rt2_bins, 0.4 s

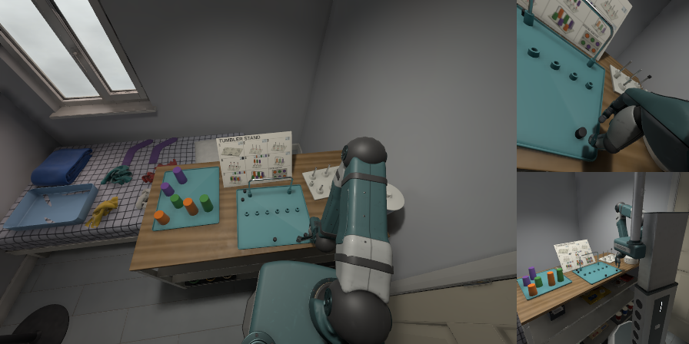R 383 4 58, 0 0 -100, 100 -4 0, 15, tips 15 26 124, 15 68 126, 6 43 74. Base. Camera 13 188 959, 60 12 -79, 20 -98 0

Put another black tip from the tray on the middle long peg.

0 122 132 126 127 128 131 215 128 128 128 128 128 128 128 128 128 128 128 128
